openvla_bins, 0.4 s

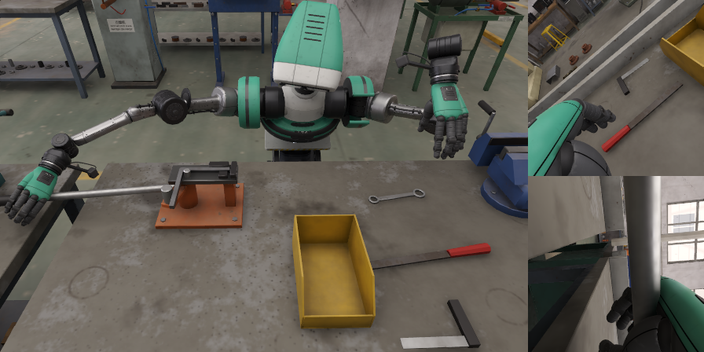R -646 111 906, -60 80 4, 39 34 -86, 21, tips 16 29 124, 21 65 125, 4 65 125, -12 65 122, -27 68 109. L 418 -90 843, 0 78 63, -2 -63 78, 96, tips 15 12 123, 21 -106 124, 4 -106 125, -13 -107 122, -28 -104 102. Camera 707, 0 -77 -64

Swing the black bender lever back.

128 128 127 128 128 128 15 128 128 128 128 128 128 128 128 128 128 128 128 128 128 128 128 128 128 128 128 128 255 128 128 128 128 128 128 128 128 128 128 128 128 128 128 128
